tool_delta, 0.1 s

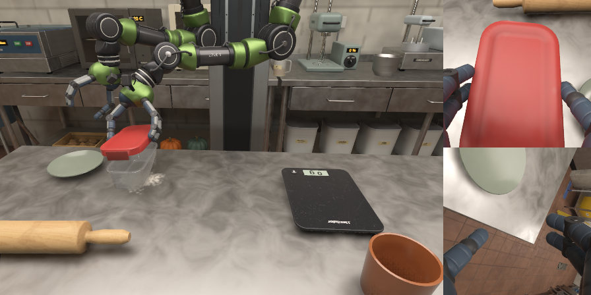R -400 253 733, -52 74 -42, -58 -67 -46, 65, tips 0 -42 146, 12 40 146, -12 40 146. L -225 277 595, 0 69 -72, -99 8 8, 92, tips 0 55 146, 12 -54 147, -12 -54 147. Camera 387, 0 46 89, 100 0 0

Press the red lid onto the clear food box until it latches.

R501500500500500500501t500500500i500500500m500500500 L495505504501500498485t500481500i500516500m500516500
